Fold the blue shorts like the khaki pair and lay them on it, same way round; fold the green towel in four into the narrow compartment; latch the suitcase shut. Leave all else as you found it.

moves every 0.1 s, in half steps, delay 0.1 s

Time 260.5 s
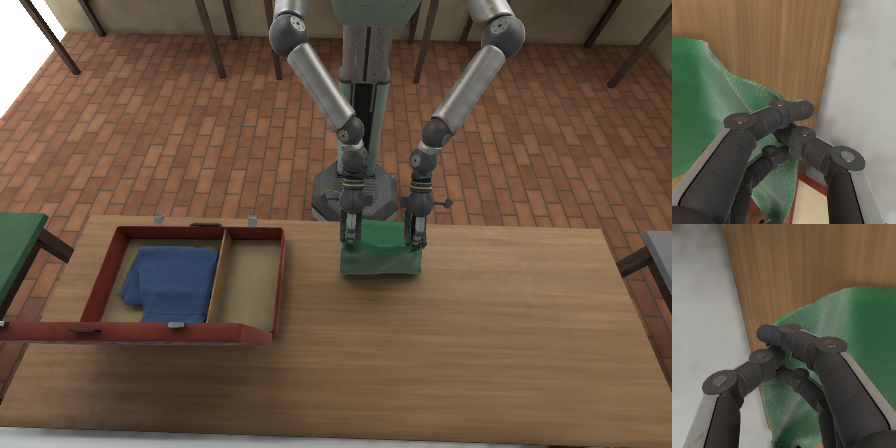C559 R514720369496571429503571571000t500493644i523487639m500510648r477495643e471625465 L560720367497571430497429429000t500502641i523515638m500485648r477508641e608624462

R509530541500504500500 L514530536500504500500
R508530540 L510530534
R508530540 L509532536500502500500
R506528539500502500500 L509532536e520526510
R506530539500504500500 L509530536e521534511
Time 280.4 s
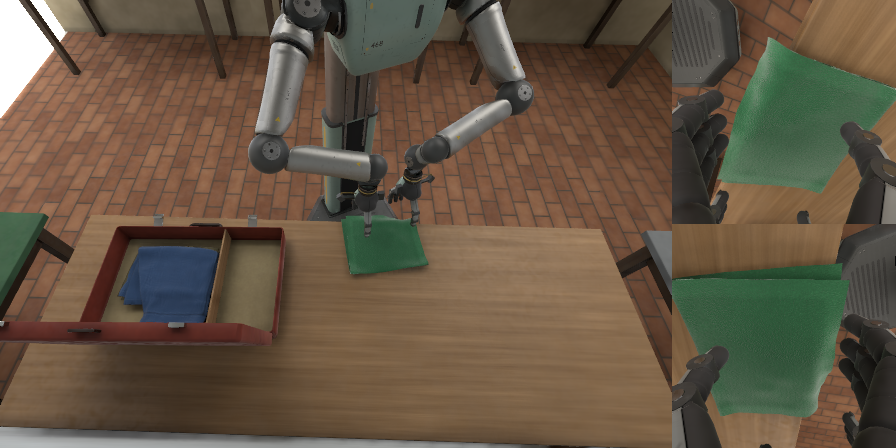C559 R528751403500599489483511598098t500441645i523557647m500556646r477558647e461656393 L563752417499598480543482412100t500560646i523442647m500442647r477441647e632663456

R514488477499480502500t500505500i500489500m500488500r500489500e524468477 L507498526485468509500t500494500i500511500m500511500r500511500
R514490477498480504500t500506500i500489500m500488500r500488500e523474481 L505500524485468509500t500495500i500511500m500512500r500511500
R515490480498480504500t500507500i500488500m500488500r500488500 L506500522485468509500t500494499i500512500m500512500r500511500
R516490481497480501500t500508500i500488500m500488500r500488500 L505500524487468512500t500493499i500512500m500512500r500511500
R516490481497480501500t500509500i500488500m500488500r500488500 L506500522487468512500t500491499i500512500m500512500r500511500
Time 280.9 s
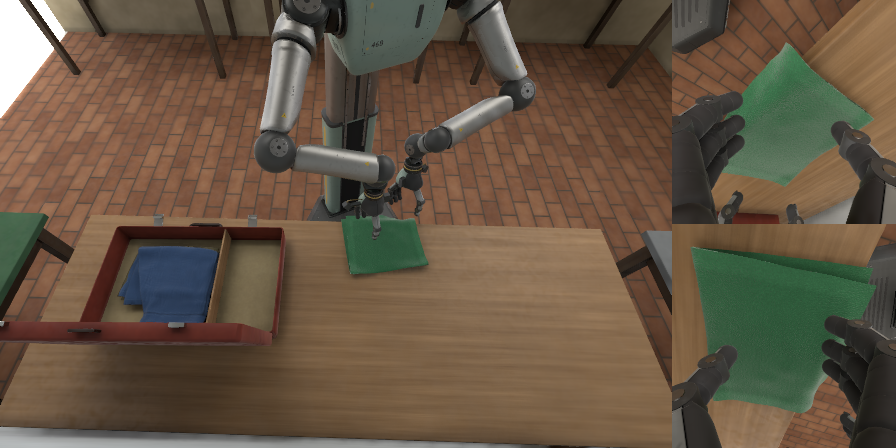C559 R532748397500599487465512593073t500449645i523541647m500539646r477541647e466650389 L565752422498594467569477432075t500552645i523459647m500459647r477458647e638668467

R518492483498480504500t500510500i500488500m500488500r500488500 L504502521487470512500t500491500i500506500m500505500r500511500
R518492482498482504500t500510500i500488500m500488500r500488500 L502502520488470514500t500490500i500505500m500505500r500505500e525498528
R518492482498482504500t500510500i500489500m500495500r500489500 L504502517488470514500t500490500i500504500m500504500r500505500
R518492483498480504500t500510500i500495500m500495500r500495500 L505502515488470514500t500490500
R519492486498480504500t500511500i500496500m500497500r500496500 L502504516489470517500t500497500
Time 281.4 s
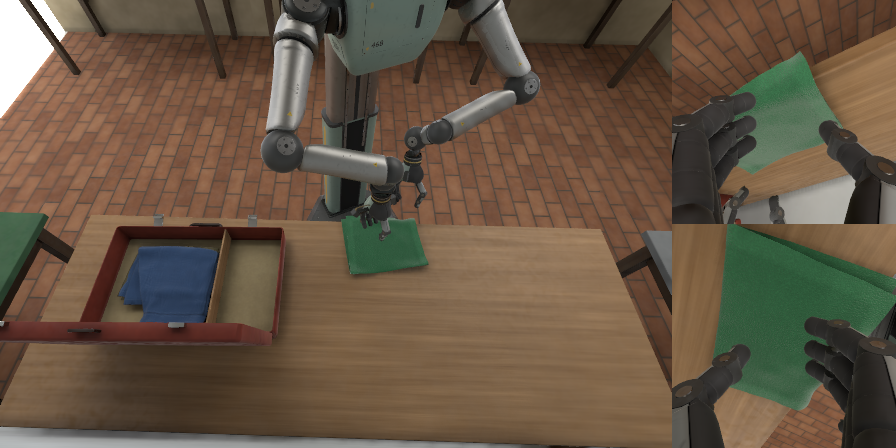C559 R536746392499599486450512586048t500460645i523526647m500527646r477526647e470648387 L565753426498590457587480455056t500541645i523467647m500467647r477467647e644668474

R519494486500480504500t500512500 L502504516489470517500t500487497i500509498m500508498r500509498
R521494487500480504500t500503499i500498500r500497500 L500502515489470517500t500498500i500501500m500501500r500501500
R522494488498480504500t500513496i500492498m500492498r500492498 L501504513489470517500t500496500m500499500r500499500
R522496488498482504500t500503500i500499500m500499500r500499500e534480490 L502504512490470520500
R522496488500482504500t500502500e540468486 L502504512490472520500
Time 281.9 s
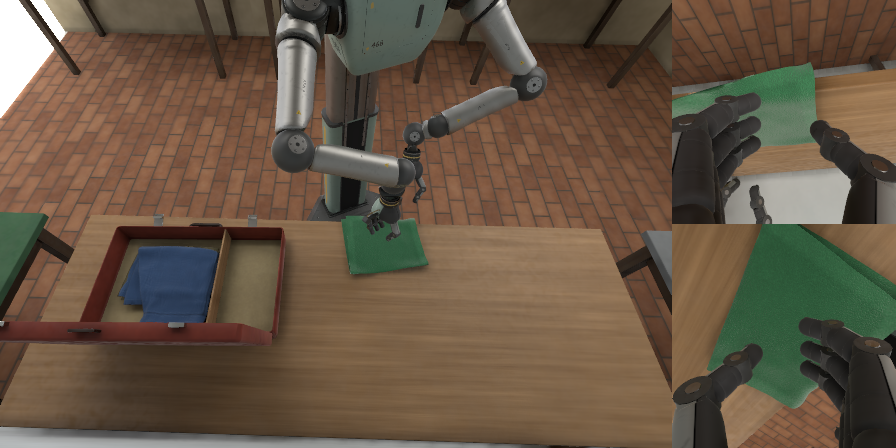C559 R543745387498599485433510573028t500475644i523520646m500520645r477520646e478645385 L566755430498585447599493486046t500533645i523470647m500470646r477470647e647664472

R522494488500480504500t500511497i500497499m500496499r500496499 L502506512490472520500
R522496489500480504500t500501501i500502501m500502501r500502501 L502506512490472520500
R522498489500480506500 L500506511489470521500e484514496
R522498489500482506500i500504501r500504501 L500506511491472522500e489528517
R525498491500482504500i500502500r500502500 L502506512491472522500e491534529
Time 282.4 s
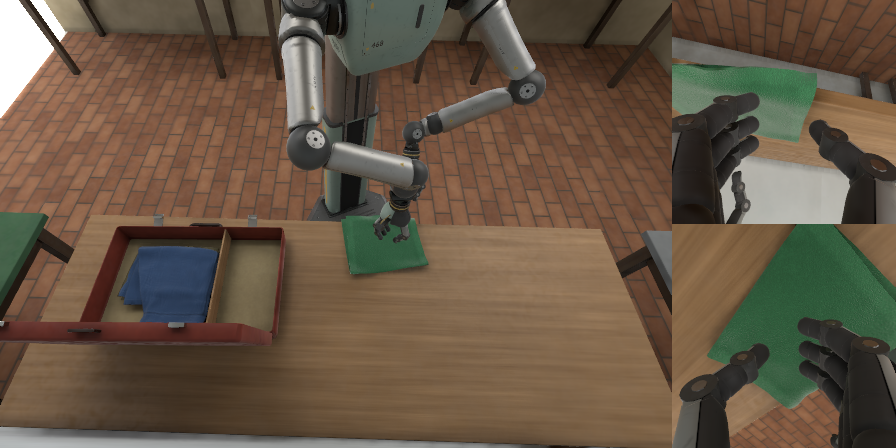C559 R549745384495599485420505560029t500476645i523522647m500522647r477522647e487641384 L567757433497580440598512512046t500533645i523469647m500469646r477469647e643665469

R525500491500480504500t500499500 L503506508491472522500e492536536
R525500491500480506500 L503508510491472522500e495538545
R525502491500480506500 L501508509491472522500e495540554
R525502491500482504500 L501506507491474522500e496534557
R525504491500482504500 L501508507493474523500e500530558
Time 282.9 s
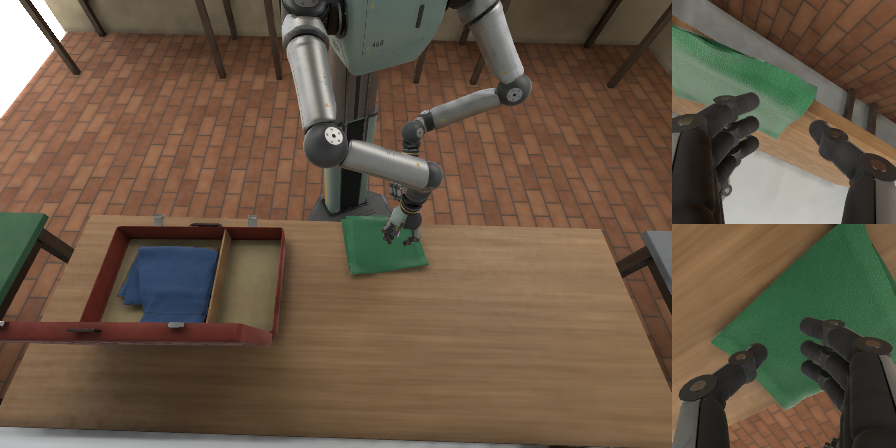C559 R555745381493598484411501546030t500475645i523523647m500523647r477523647e495641385 L567759435497575434589532533046t500533645i523469647m500469646r477469647e641674479

R525504491500482506500 L500508506495474524500e499528560
R525504491500482506500 L501508507494474526500e497526559
R527506492501480507500 L501508507492476525500e497522555
R527508492501480507500 L502508505493476523500e494516541
R527510492500482506500 L500508504494476526500e493512527
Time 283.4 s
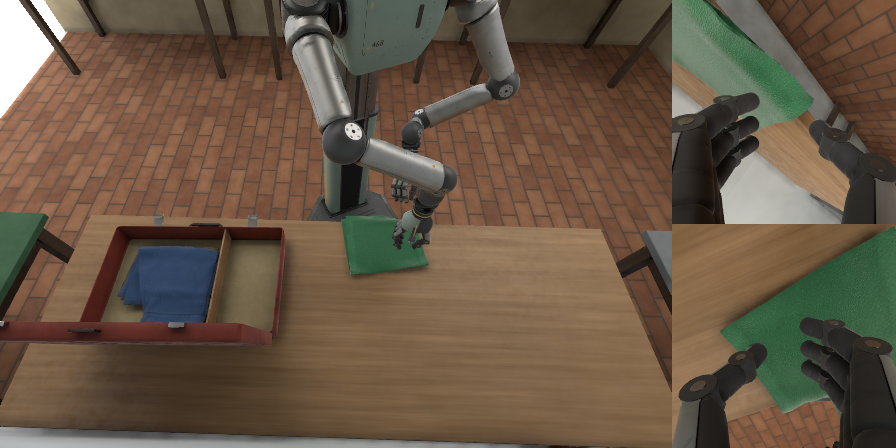C559 R564747378490598483404495527030t500475645i523523647m500523647r477523647e508640388 L568761436497570429566555551046t500533645i523469647m500469646r477469647e640682496

R527510492500482506500 L499510502496476526500
R527512492501482507500 L499510502496476526500
R527514492501482507500 L500508504496476526500
R529516492501482507500 L500508504496476526500
R529516492501482507500 L501508503496476526500
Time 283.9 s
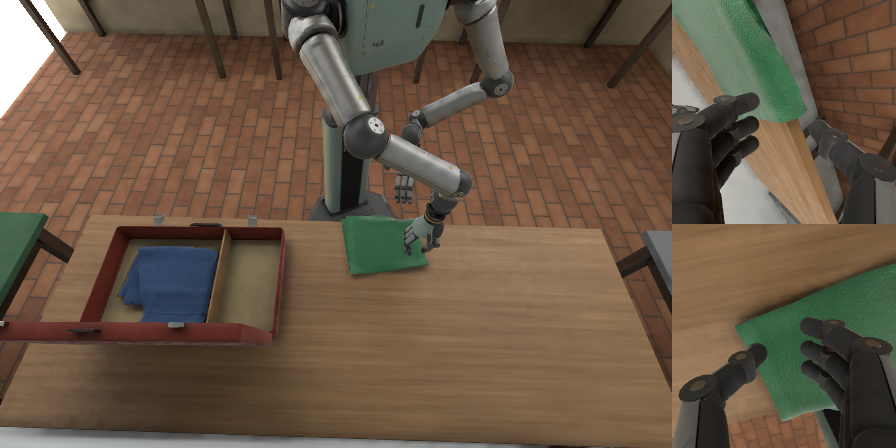C559 R572751375486597482401487510030t500475645i523523647m500523647r477523647e521642394 L569764436497566425537570561046t500533645i523469647m500469646r477469647e638685502

R530516491501482507500 L499510502496478526500
R528518490500480506500 L499510502495478528500e494506510
R527518492497480503500 L499510502495478528500
R525516493496482500500 L499508502496480526500
R514508497 L499504502498488514500
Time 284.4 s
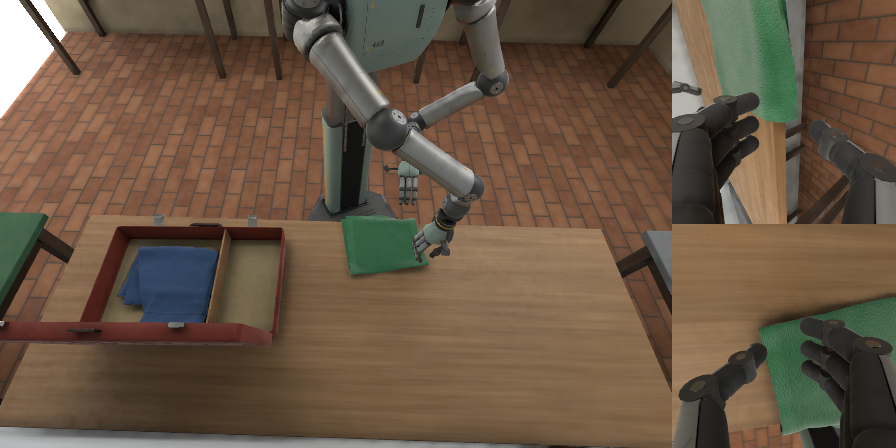C559 R580756372485596479402483493030t500475645i523523647m500523647r477523647e532645404 L569767436496562422505578562046t500533645i523469647m500469646r477469647e636687506

R502502501
hold
L496498500500500500500
hold
hold
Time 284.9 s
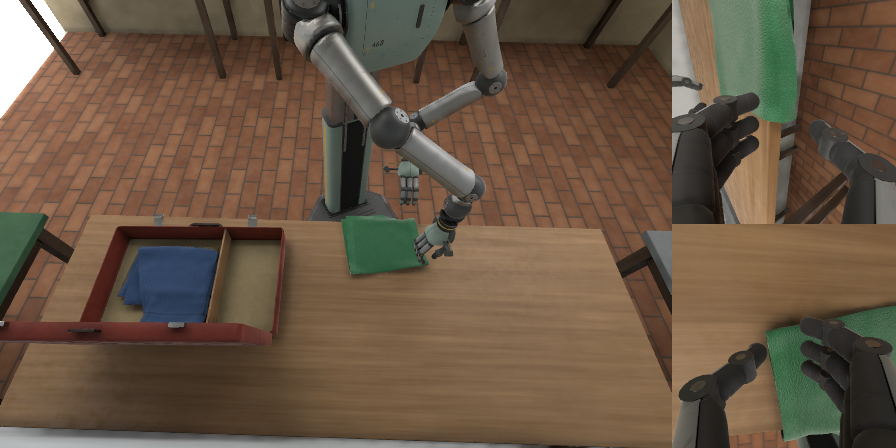C559 R581757372485596478402483492030t500475645i523523647m500523647r477523647e533646404 L569767436497562422502578562046t500533645i523469647m500469646r477469647e636687507

R496498500 L497498501
R493498501 L496498500
hold
R496498500
hold
hold
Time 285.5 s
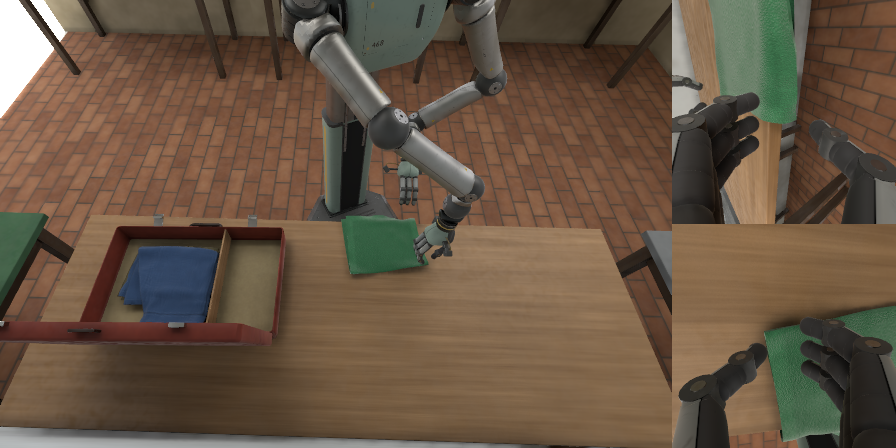C559 R580757372485596478402483492030t500475645i523523647m500523647r477523647e532646404 L569767436497562422502578562046t500533645i523469647m500469646r477469647e635687507

Re497510503
Re490520503
Re488526504
Re487526505
Re486526507
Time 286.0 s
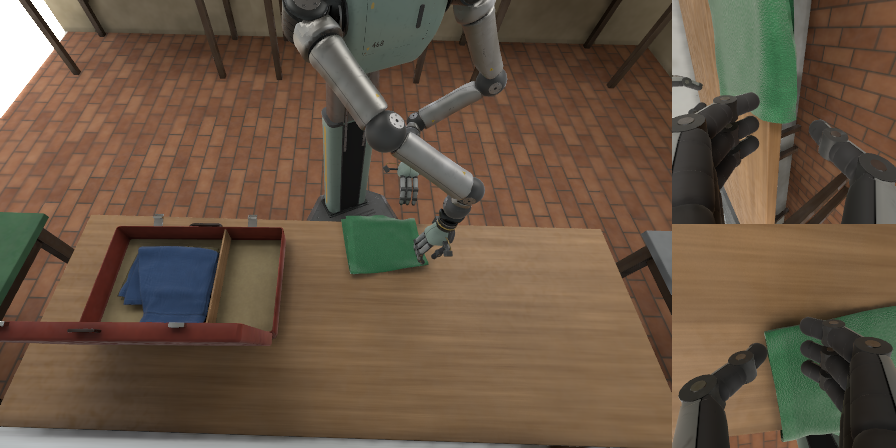C559 R580757372485596478402483492030t500475645i523523647m500523647r477523647e530649404 L569767436497562422502578562046t500533645i523469647m500469646r477469647e635687507

R497498501e486526507
Re488524508
R498498504500498500500e486524507
R497498501e486524507
Re486524507
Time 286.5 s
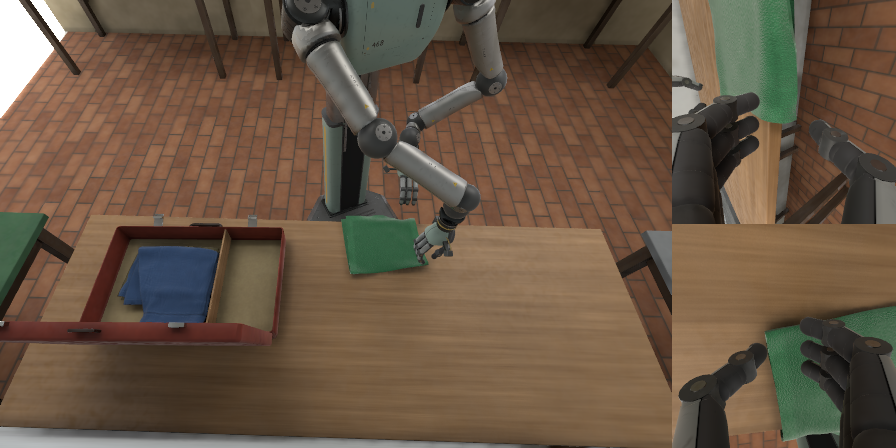C559 R580757372485596478402483492030t500475645i523523647m500523647r477523647e526657406 L569767436497562422502578562046t500533645i523469647m500469646r477469647e635687507

Re485524509
Re485526511
R499506502498500499500
R498520504
R502526505
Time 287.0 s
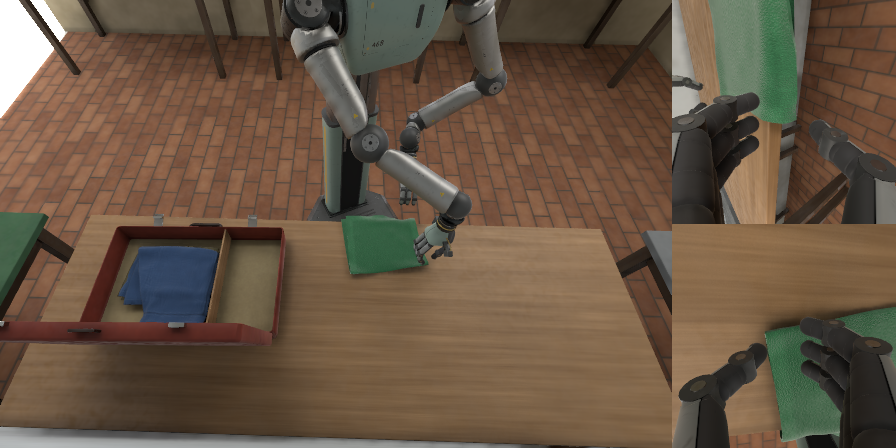C559 R580758372485596478402483492030t500475645i523523647m500523647r477523647e523663408 L569767436497562422502578562046t500533645i523469647m500469646r477469647e635687507

R502528505500498500500
R502528505
R502528505501498498500
R500524504
R498516504
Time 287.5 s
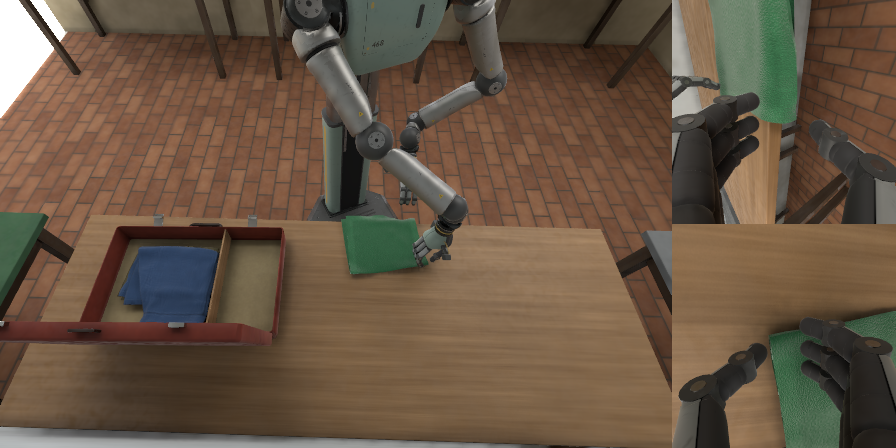C559 R581766373485596478402483491030t500475645i523523647m500523647r477523647e526663411 L569767436497562422502578562046t500533645i523469647m500469646r477469647e635687507

R497510503
R497508503
R497508503
R497508501i500499500m500499500r500499500
R499506502t500504500i500496500m500496500r500496500
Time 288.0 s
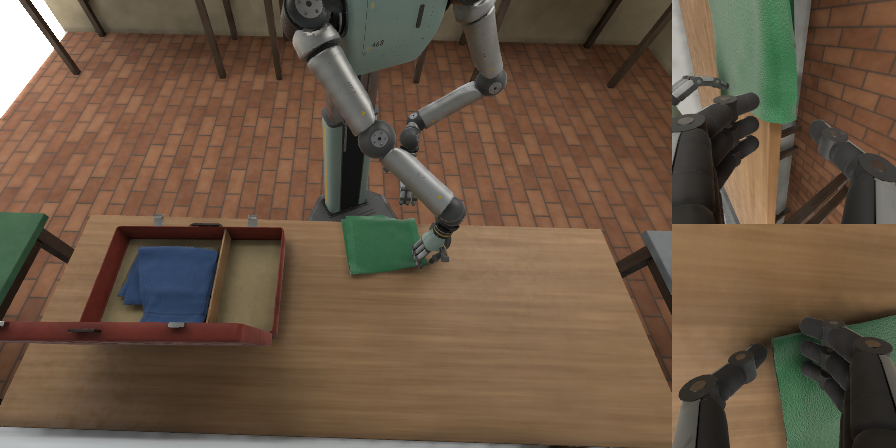C559 R581770373486596478402483490030t500475645i523523647m500523647r477523647e529664414 L569767436497562422502578562046t500533645i523469647m500469646r477469647e635687507

R501506503t500505500i500495500m500495500r500495500
R501506503i500495500m500494500
Rt500504500i500495500m500494500r500499500
R499506502t500504500i500495500m500494500
Rt500504500i500495500m500494499
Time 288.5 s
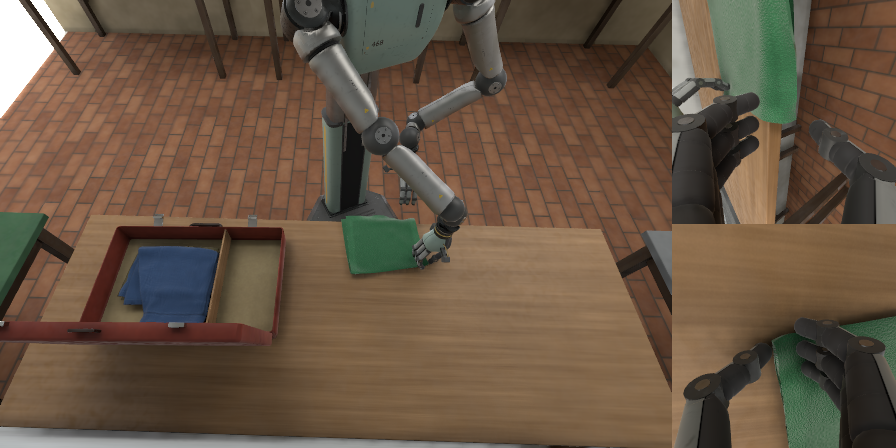C559 R582770373485596478402482490021t500480645i523518647m500519647r477523647e531663415 L569767436497562422502578562046t500533645i523469647m500469646r477469647e635687507

Rt500504500i500495500m500493499r500499500
Rt500504500i500495500m500493499
Rt500504500i500495500m500493499
Rt500504500i500495500m500493499r500500501
Rt500504500i500494500m500492499
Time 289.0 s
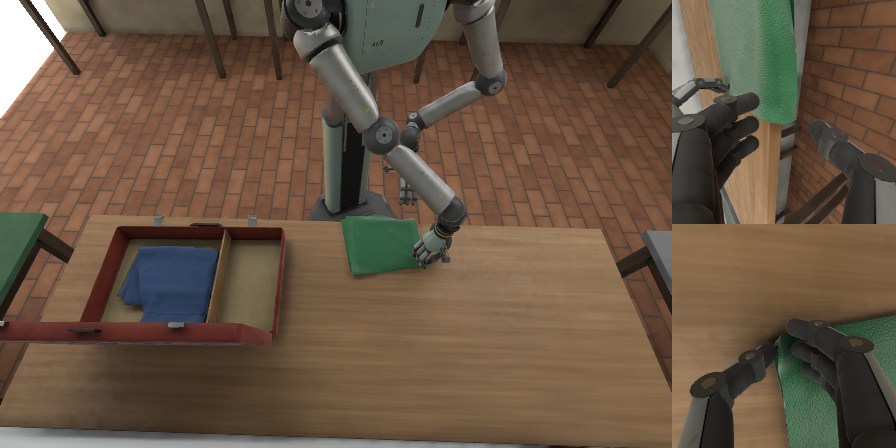C559 R582770373485596478402482490011t500485645i523510647m500514648r477524646e531663415 L569767436497562422502578562046t500533645i523469647m500469646r477469647e635687507

Rt500504500i500494500m500498499
Rt500505500i500494500
Rt500505500i500494500
Rt500505500m500498499r500499500
Rt500505500r500499500
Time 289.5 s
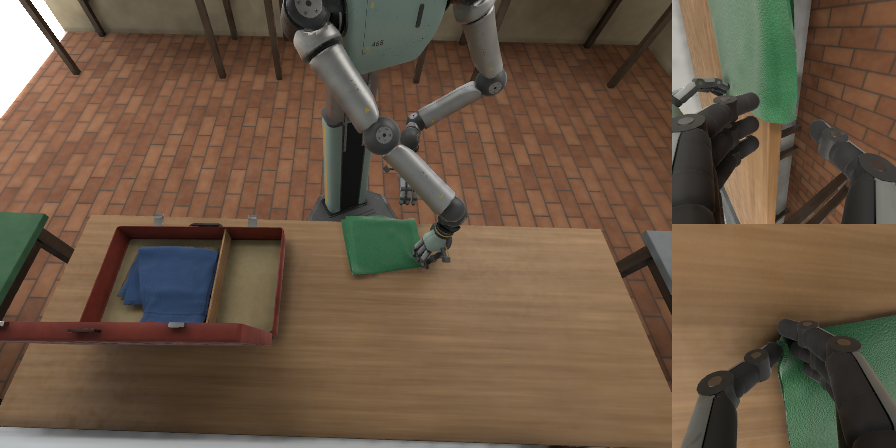C559 R582770373485596478402482490006t500490645i523502647m500514647r477525647e531663415 L569767436497562422502578562046t500533645i523469647m500469646r477469647e635687507

Rt500506500
Rt500506500
Rt500503499i500499499m500497499
Rt500515492i500492496m500489496r500491498 L498500499
R495500502t500525483i500486492m500482493r500484495 L499502497
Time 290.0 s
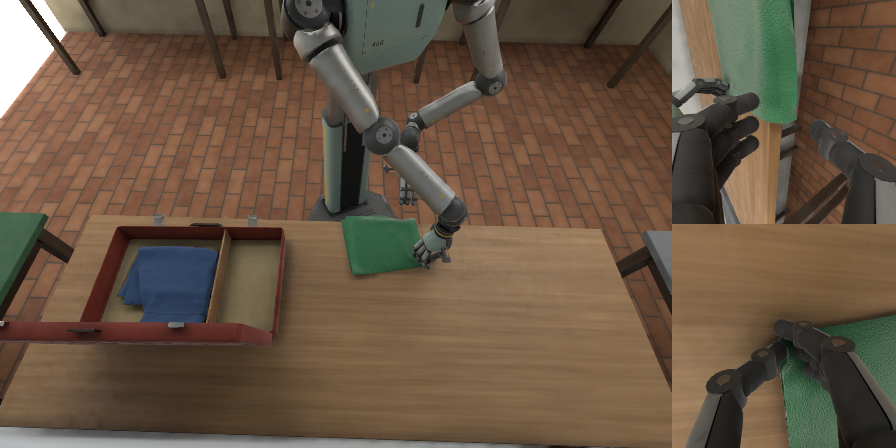C559 R582770373485596478402483490002t500495646i523500647m500515648r477525647e531663415 L569767436497562422502578562046t500533645i523469647m500469646r477469647e635687507

R495496502t500531478i500484491m500478491r500480494 L497504497
R497492501t500528479 L497506497
R497490501t500524482i500495497m500477490r500491497 L499506497
R497492497498502499500m500475490 L499506497
R497494492496504498500r500496499 L499506497
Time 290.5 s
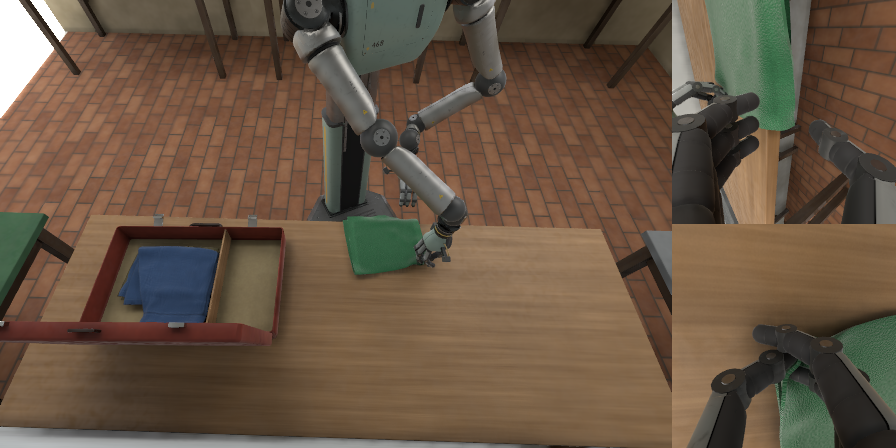C559 R582769373486596478402483490000t500504641i523484638m500516648r477509642e529663414 L569768435497562422502578562046t500533645i523469647m500469646r477469647e635687506

R497494492497504497500 L499506497
R495494491499504497500 L499506497
R495494491499504497500 L497508497
R497494490499504497500 L497508497
R496494490499504497500 L499506497
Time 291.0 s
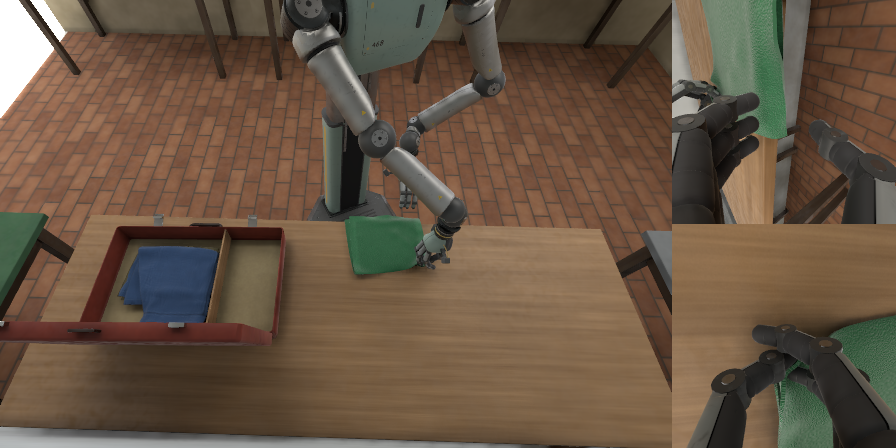C559 R582768371486596477401485494000t500504641i523484638m500516648r477508642e528663412 L569770434497562422502578562046t500533645i523469647m500469646r477469647e634688506

R497494492499504497500 L499506497
R497494492496504498500 L499506497
R497494492496504498500 L499506497
hold
hold
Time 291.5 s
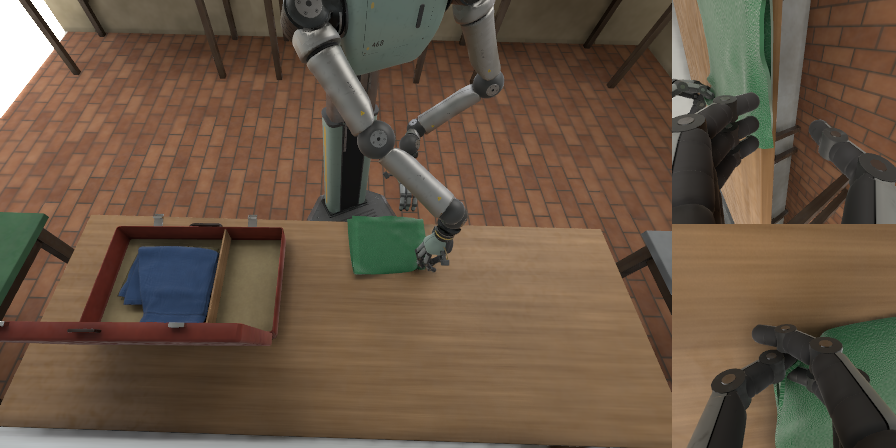C559 R582767368487596475401486498000t500504641i523484638m500516648r477507642e527663411 L569772433497562422502578562046t500533645i523469647m500469646r477469647e633688506

hold
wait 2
L512504486496500500500e503496488
L526510467491500501500e505494483
R497498501 L531512455e506494479
L524512451e506494479
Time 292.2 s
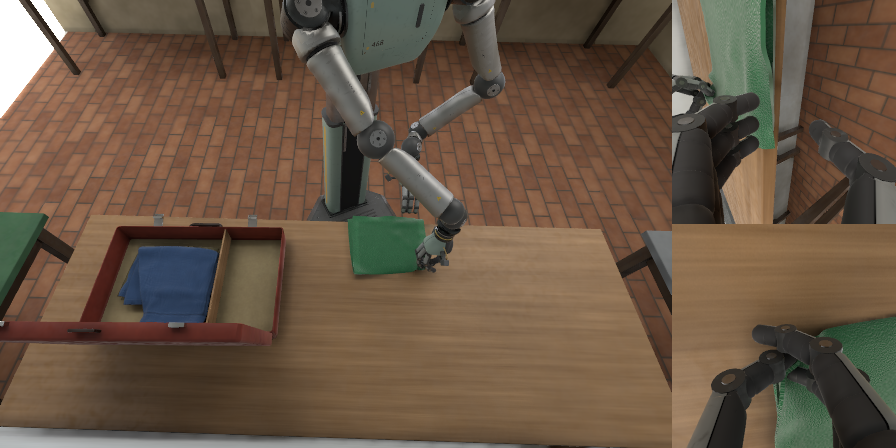C559 R582767368487596475401486498000t500504641i523484638m500516648r477507642e527663412 L573774428497559419502581559046t500533645i523469647m500469646r477469647e634687503

L518506451e503494476
L507502455
L502498464
L497494475t500499500i500501500m500501500r500501500
L497484486t500497500i500502500r500502500
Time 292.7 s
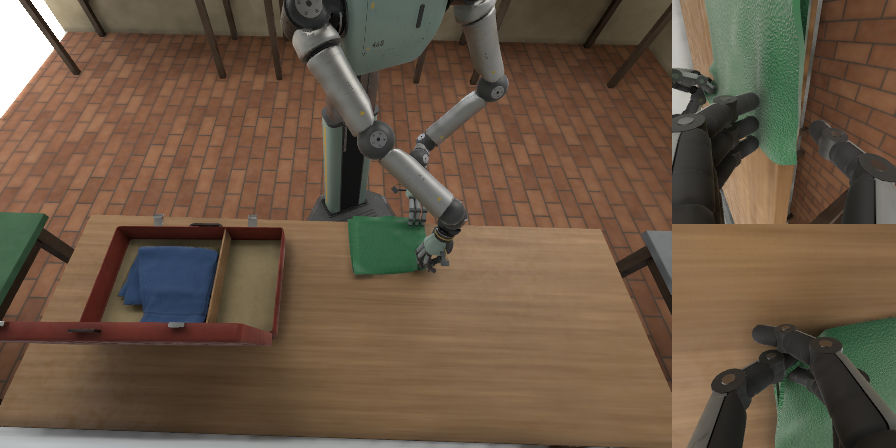C559 R582767367487596475401486498000t500504641i523484638m500516648r477507642e527663411 L577775417497559419502581559046t500533645i523469647m500469646r477469647e634686498

L498476495t500499500
L497474501t500499500
L498474504t500490498i500505499m500505499r500505499
L498474504t500499500i500502500m500501500r500502500
L497476501t500497500i500504500m500504500r500504500e511490494
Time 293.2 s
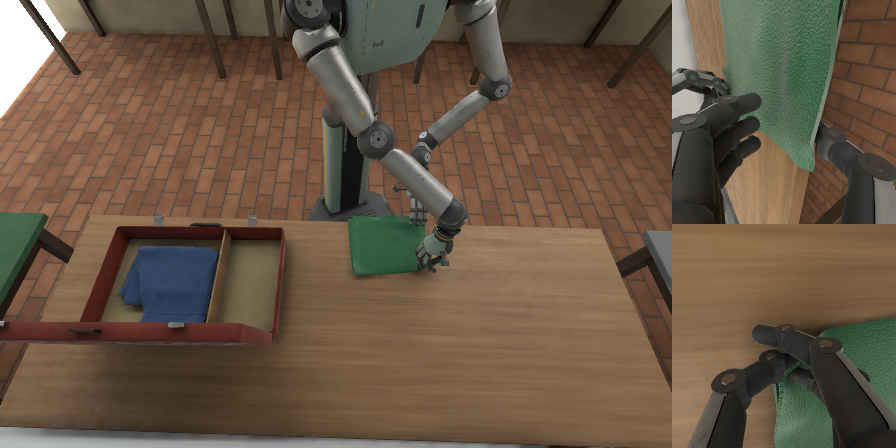C559 R582767367487596475401486498000t500504641i523484638m500516648r477507642e527663411 L577769416497559419502581559039t500528644i523473646m500472646r477472646e637684498

L498484495t500497501i500504500m500504501r500504500
L497492490i500505500r500505500
L496498488t500496500i500505500m500505500r500505500
L496502488t500495500i500505500m500505500r500505500
L498502488t500495500i500505500m500506500r500505500
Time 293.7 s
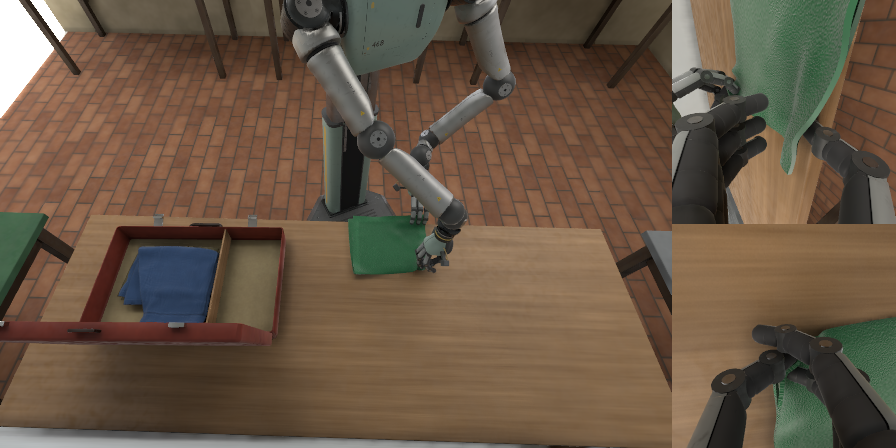C559 R582767367487596475401486498000t500504641i523484638m500516648r477507642e527663412 L576767413497559419502581559030t500525645i523479647m500477647r477478646e638683497

L497504490t500495500i500505500m500505500r500505500
Lt500495500i500505500m500505500r500505500
L497502501t500495500i500505500m500505500r500505500
L500504506t500495500i500505500m500505500r500505500
L500504506t500495500i500505500m500505500r500505500
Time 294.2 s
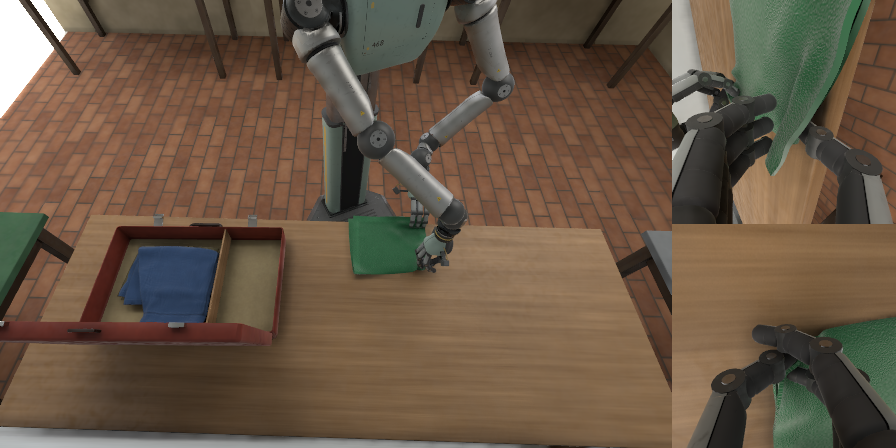C559 R582767367487596475401486498000t500504641i523484638m500516648r477507642e527663412 L576768412496559419502581559016t500518645i523486647m500484647r477485647e637684496

L498504504t500495500i500505500m500506500r500505500
L498502504t500495500i500505500m500506500r500505500
L498502504t500495500i500505500m500506500r500505500
Lt500495500i500505500m500506500r500505500
Lt500494500i500505500m500507499r500505500
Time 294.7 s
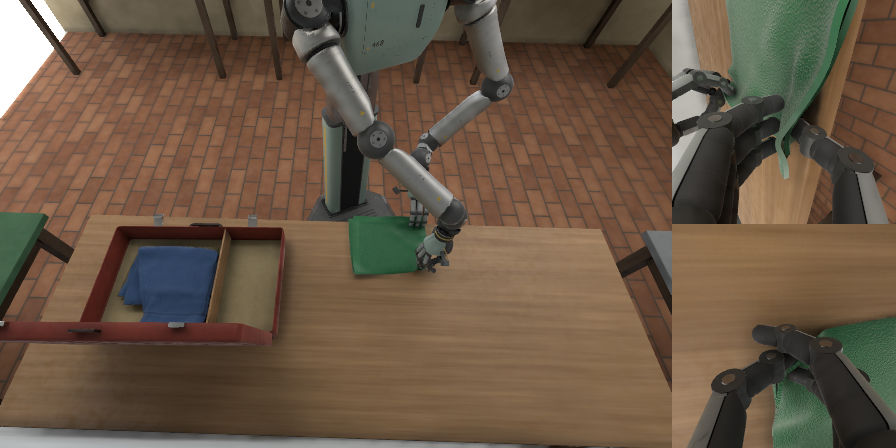C559 R582767367487596475401486498000t500504641i523484638m500516648r477507642e527663412 L576769413497559419502581559006t500513645i523492647m500490647r477491647e637684496

Lt500498499i500506500m500508499r500506500
Li500506499m500504498r500506499
Lt500490496i500504498m500508497r500504498
Lt500477489i500509495m500514494r500509495
Lt500466480i500515491m500520490r500514491
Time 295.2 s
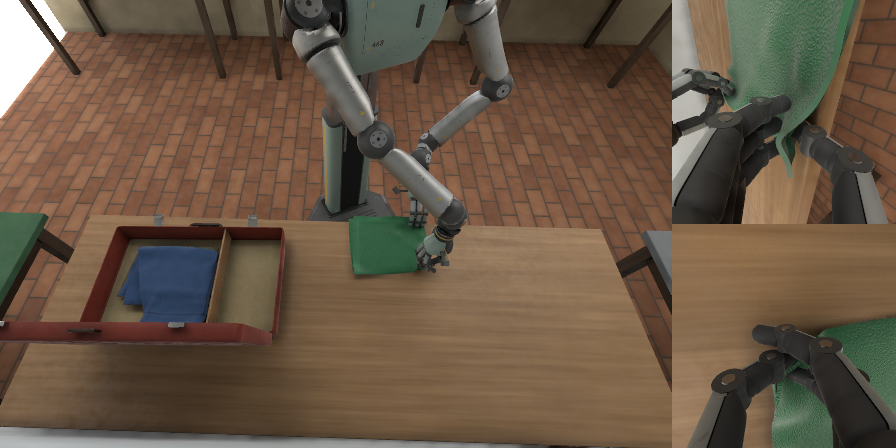C559 R582767367487596475401486498000t500504641i523484638m500516648r477507642e527663412 L576769413497559419502581559005t500514646i523497647m500491648r477497647e637684496

Lt500464477i500517491m500523489r500516491
Li500514492m500523488
hold
Li500508495m500525488
hold
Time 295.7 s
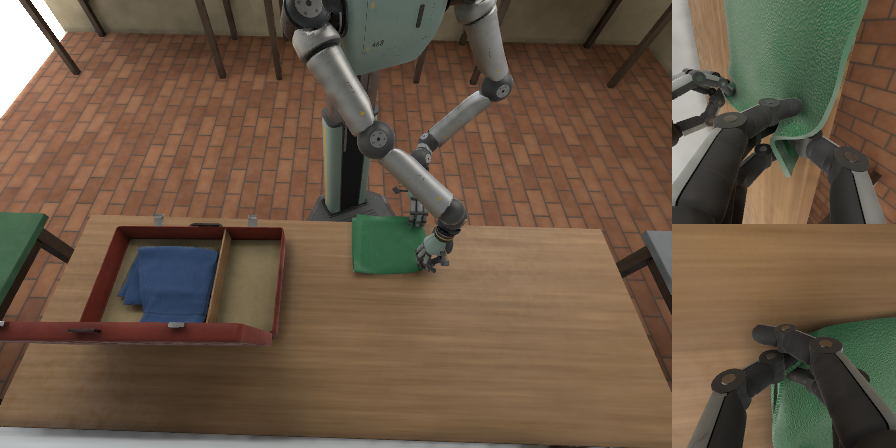C559 R582767367487596475401486498000t500504641i523484638m500516648r477507642e527663412 L576769413497559419502581559004t500510645i523506642m500488649r477501644e637684496

hold
R497494501501502498500 L497498501501500498500
R495484502502500494500 L497488503501508487500
R493472501501498492500 L495476502499518476500
R489466500500498489500 L494472500499522470500r500511494
R487466501500500489500e445512476 L491472501499522470500i500506497e512484475
R484466502500500489500e446512480 L488472502499522470500
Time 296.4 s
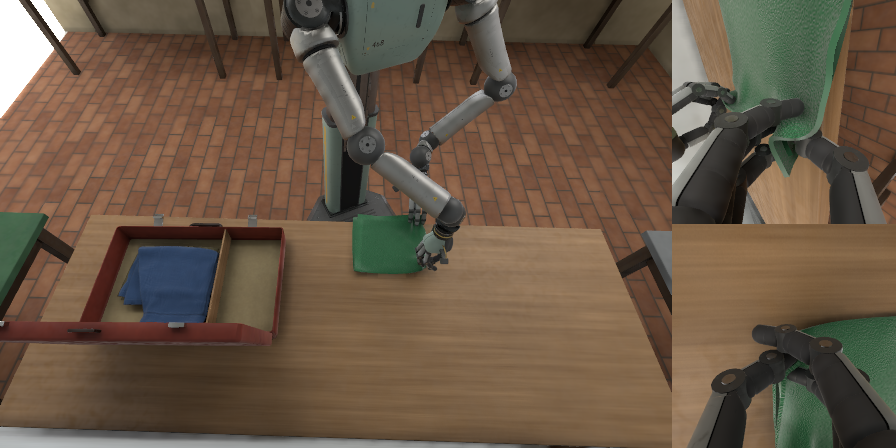C559 R581762367493597476400492497000t500504641i523484638m500516648r477507642e519664406 L576765413497559420520579558004t500509645i523507641m500488649r477501643e639682495

R484468502502498490500e449508481 L487472501499522471500
R482468501502498490500 L484472502499520471500
R480468502500498489500 L484474502499520470500
R476470501500498489500 L482476501499522470500
R473472502502500490500 L478474500499522471500
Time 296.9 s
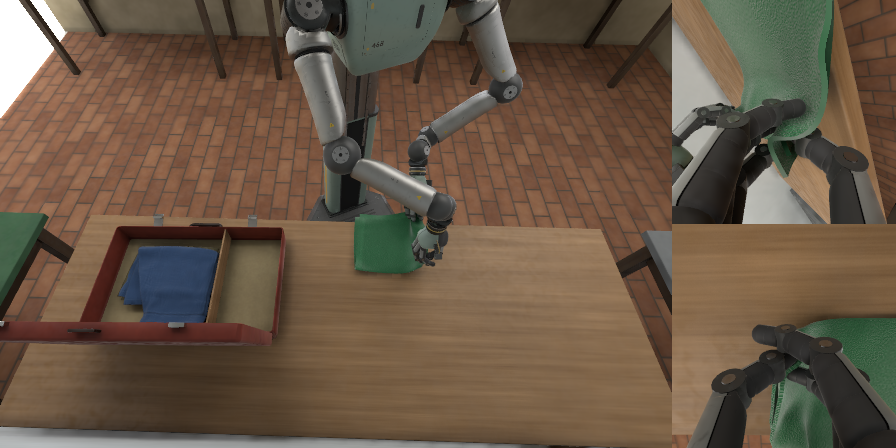C559 R577753368503597476400503496000t500504641i523484638m500516648r477507642e500667400 L572758413497560420555568549003t500509645i523509641m500488649r477501643e640679487

R471474501502500490500 L475476503501522472500
R470474501500498489500 L475478503501522470500e491490468
R467476502500498489500 L475480503499522470500
R466478504502498490500 L471478501499522471500t500469479e487500479
R466480504502498490500 L471482503499522471500e485508494
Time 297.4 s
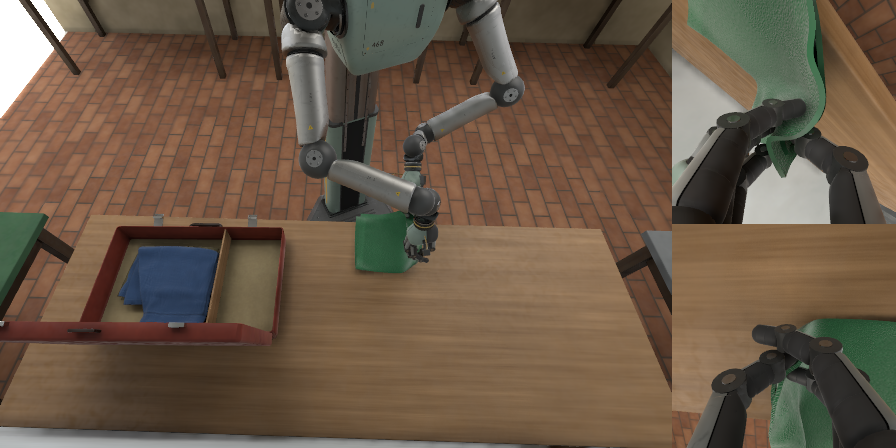C559 R570747368512597477401511495000t500504641i523484638m500516648r477507642e487667398 L567753413497561421578551536003t500508645i523509641m500488649r477501643e638678481

R465480501500500489500 L471482503499522470500e483506489
R462482502500500489500 L471484503499522470500
R462486504500498489500 L469488502499522471500e479504483
R461488501500498489500 L467488502499522471500e478510491
R460490503502498490500 L466490504499522470500e477510488
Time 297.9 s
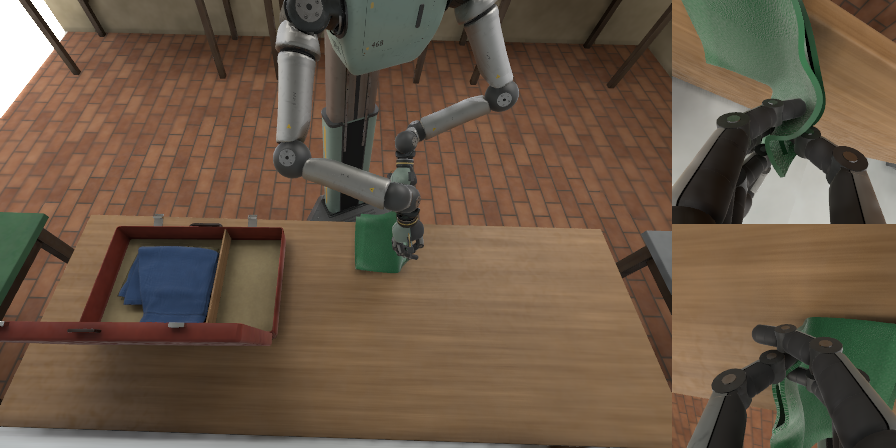C559 R559742368523595478403522494000t500504641i523484638m500516648r477507642e468667399 L558748413497561421596525515003t500508644i523509641m500488649r477502643e632680477

R460490503502498490500 L467492506499522470500e476510490
R460494503500498489500 L468494504499522471500e474512494
R460496503500500489500 L466496504499522471500e475508488
R460498503500500489500 L468496504499522471500e472502478
R461500501500498489500 L469498502499522470500e474504485
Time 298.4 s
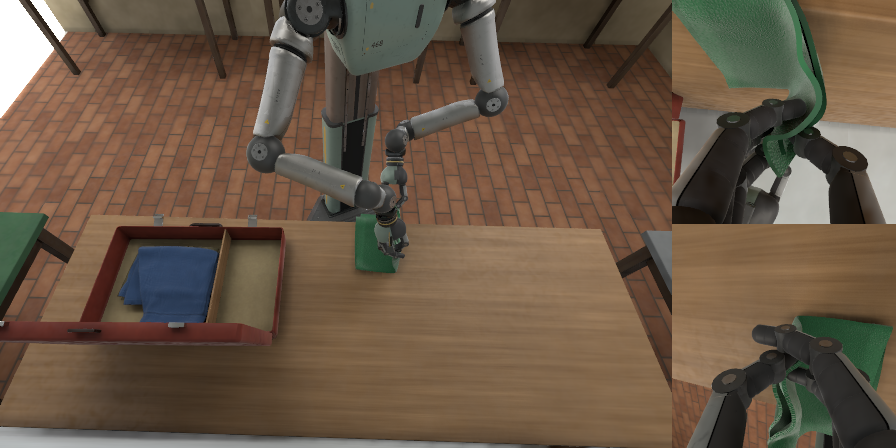C559 R549740368532592479405531493000t500504641i523484638m500516648r477507642e451665403 L549747413497562422600498494002t500508644i523509641m500488649r477502643e624682473

R460504503500498489500 L469502502499522470500e474510496
R462506504501498487500 L470504505501522472500e474508494
R464508505500498489500 L470504505501524472500e474508494
R464510503500498489500 L470506505499524471500e475510498
R466512504500500489500 L472508506499522471500e473506493
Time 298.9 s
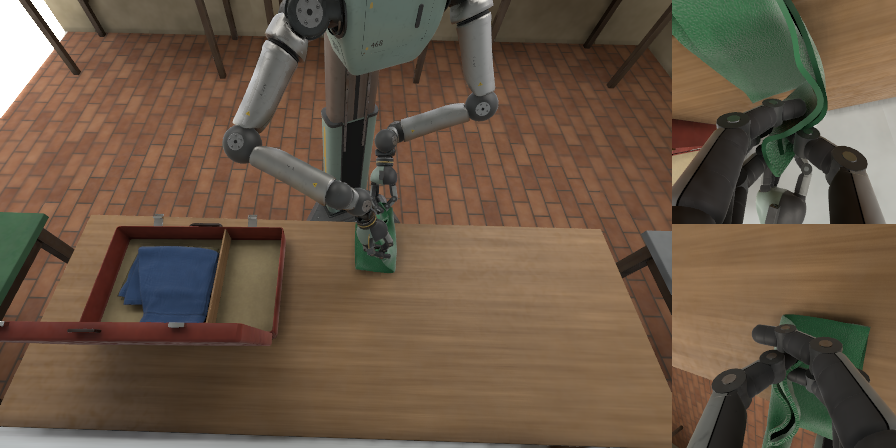C559 R539742368541589480409540491000t500504641i523484638m500516648r477507642e440662407 L541748413497563422593474475002t500507644i523509641m500487649r477503643e618684472

R466514504500500489500 L474510505499522471500
R468516504500498489500 L473512502499524471500r500505498
R469518502500498489500 L475514503501524472500t500472481
R473520502500498489500 L479516504501522472500
R475522503500500489500 L479516504499522471500
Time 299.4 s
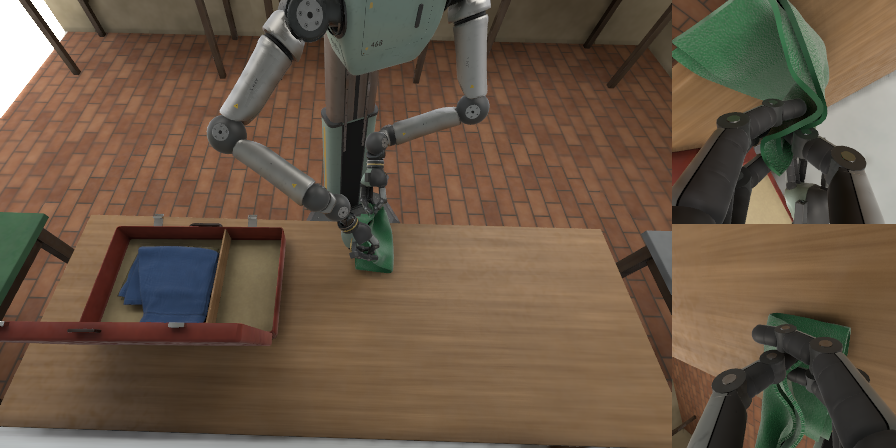C559 R529747368550584481414549491000t500504641i523484638m500516648r477507642e429659414 L533752414497563423573449455001t500505643i523509641m500486649r477508641e609684467

R477522504500500489500 L481518503499524471500m500528487
R477524504500498489500 L484518502501524472500
R481526503500498489500 L485520505501524472500
R483526504500500489500 L487520505501522472500
R486528503498500488500 L490522504499522471500
